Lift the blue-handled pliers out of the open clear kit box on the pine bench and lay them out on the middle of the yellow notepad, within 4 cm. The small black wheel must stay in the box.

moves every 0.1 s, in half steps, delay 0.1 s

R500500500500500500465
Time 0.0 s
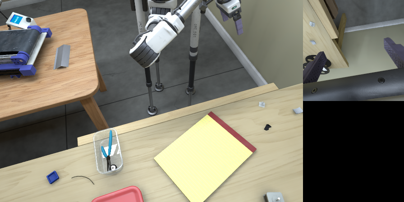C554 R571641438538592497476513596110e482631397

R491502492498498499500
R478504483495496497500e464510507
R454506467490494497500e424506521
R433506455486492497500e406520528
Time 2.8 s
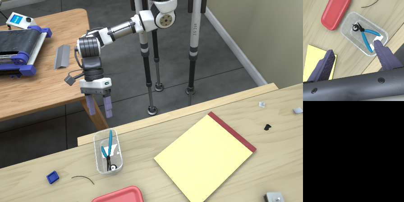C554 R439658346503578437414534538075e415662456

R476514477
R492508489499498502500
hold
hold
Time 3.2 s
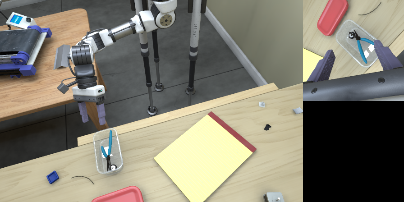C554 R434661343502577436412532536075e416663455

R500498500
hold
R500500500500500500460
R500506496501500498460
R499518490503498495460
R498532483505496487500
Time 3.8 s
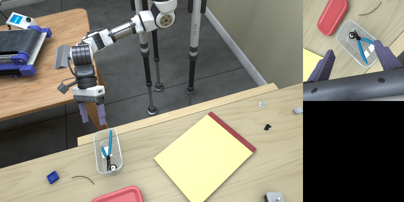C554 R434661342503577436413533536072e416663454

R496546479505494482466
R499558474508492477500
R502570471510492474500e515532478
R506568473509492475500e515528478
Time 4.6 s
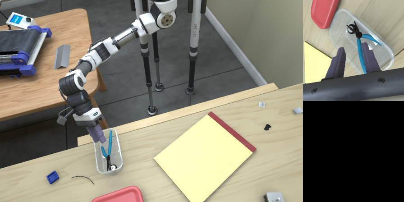C554 R435682334528579445421551533031e421674448

R503508499500500500500
hold
hold
R500500500500500500494
R500510500503500499500
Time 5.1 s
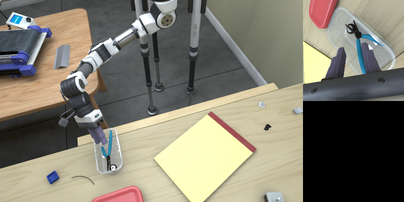C554 R436684334529579445421552533031e421675448

R503524499
R508536498504498497500
R511540497504498497500
R513536498
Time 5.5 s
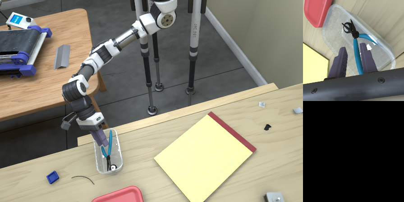C554 R437689334530579447421552533025e422677448

R513532498503500499500
R513524498
R510518499
R505510498
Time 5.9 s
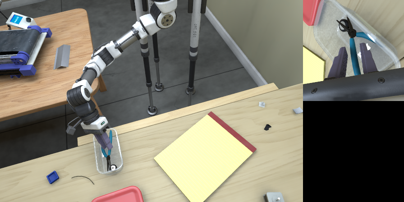C554 R439695333531580448421552534025e423680447

hold
hold
R500500500500500500475
hold
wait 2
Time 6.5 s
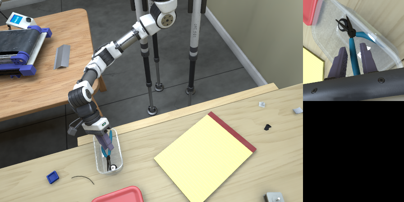C554 R440696333531580448421552534025e424681447

hold
hold
R500498500
R500486500
R500472500
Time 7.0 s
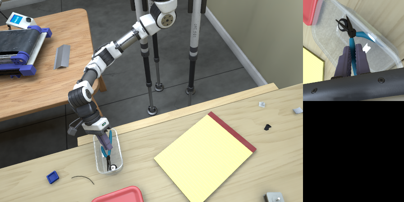C554 R440696333531580448421552534010e424681447

R500452500e492470493
R502440501e491462492
R504426500e491454488
R510424499e495456484
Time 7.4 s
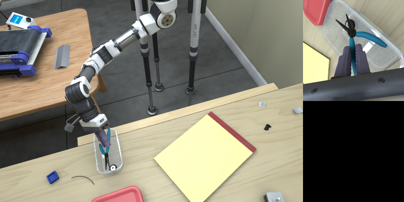C554 R440687333530580448421552534010e422676446

R515436497e498462483
R520454497
R515476497
hold
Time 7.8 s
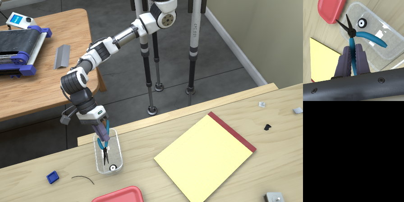C554 R442675333530580449421552534010e422669443

hold
R500500500
hold
R512500502498498503500
R531498502495496509500
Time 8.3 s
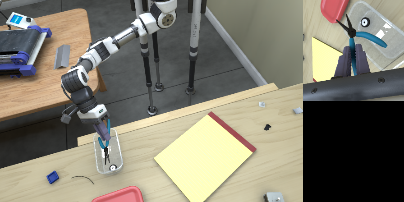C554 R443674332531580448421552534010e422668442

R557498500492492514500
R581498500489490519500
R598502502487488523500e505502491
R604504503486488524500e507500488
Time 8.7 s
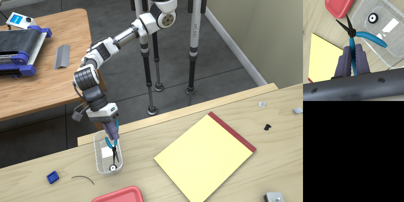C554 R454673333526580446416546528010e422669442

R606508503486486524500e508494482
R609512502486486524500
R609514502485486523500
R606516503485488523500
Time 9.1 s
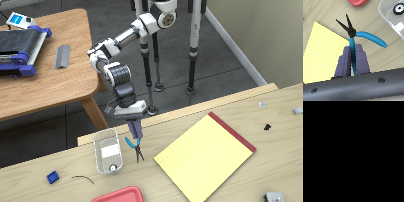C554 R475675333517578440407533516010e424669438

R606520503486488524500
R607524501486486524500
R606528500486486524500
R603532501485486523500
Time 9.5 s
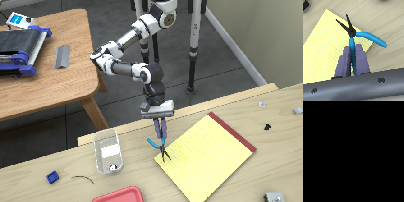C554 R496679334510574433402518505010e429668430

R602536502484488525500
R600540501486488524500
R596546501488490521500
R589552502492492514500
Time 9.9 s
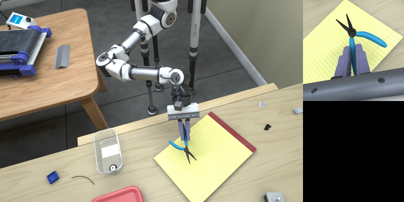C554 R517686334504568427400500495010e438667420

R572552502495496509500
R554548503498498503500
R536540502
R521532503
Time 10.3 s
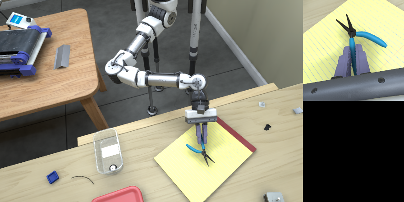C554 R532696334502565424401493491010e448670412

R511520501
hold
hold
R500500500
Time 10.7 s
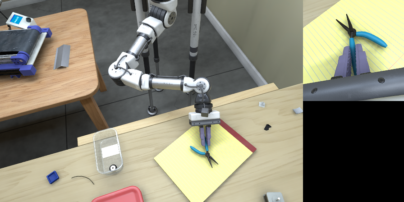C554 R535701335502565424401493491010e450673411

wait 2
R500504500
R500510500
R498512499
R498512499
R500512500
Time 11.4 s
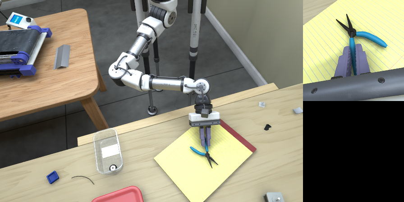C554 R535702335502565424401493491010e450673412

R500500500
hold
hold
hold
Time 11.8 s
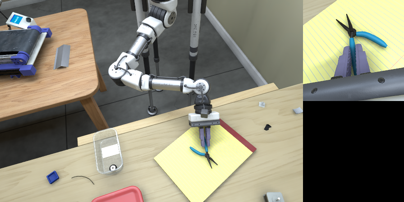C554 R535702334502565424401493491010e450673412

hold
hold
R502500501500500500515
hold
hold
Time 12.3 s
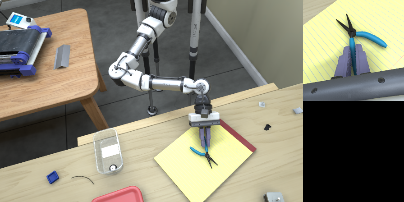C554 R535702335502565424401493491010e450673412

hold
hold
hold
R500498500
R499482502
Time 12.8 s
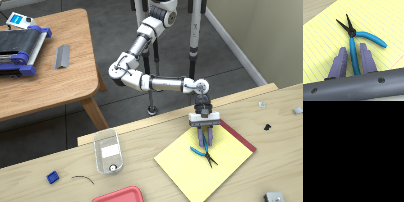C554 R535702335502565424401493491025e450673412

R499462506
R499440513
R501426519500500500540
R500422525500500500540
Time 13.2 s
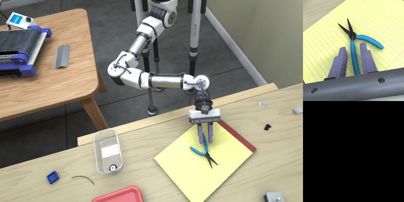C554 R535696336502565424401493491025e450670411

R500428528500500500540
R500442525500500500540
R500458516499500502540
R500478509500500500529
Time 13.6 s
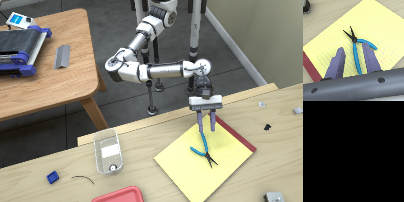C554 R535681341502565424401493491041e449663410

R501492503500500500500
hold
hold
hold
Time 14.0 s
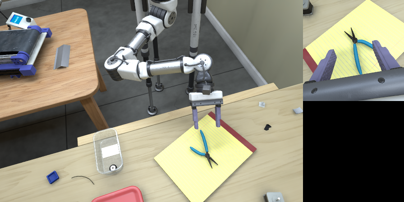C554 R535678342502565424401493491070e449662410

hold
hold
hold
hold
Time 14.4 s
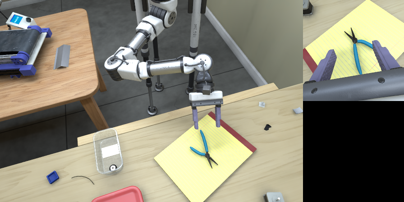C554 R535678342502565424401493491070e449662410

hold
hold
hold
hold
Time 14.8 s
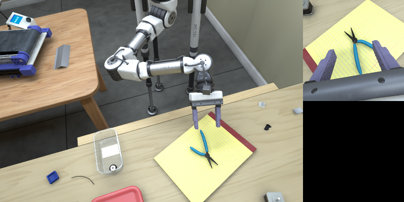C554 R535678342502565424401493491070e449662410

done
